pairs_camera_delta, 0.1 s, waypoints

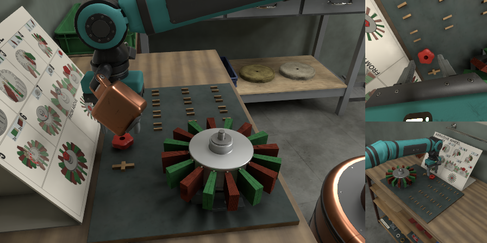R -131 11 647, 2 82 57, 100 0 -3, 58. Camera 441, -1 -82 -57

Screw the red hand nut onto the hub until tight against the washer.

position x=+0 y=+14 z=+9 rotation rx=+0.1 ry=+0.4 rz=+0.3
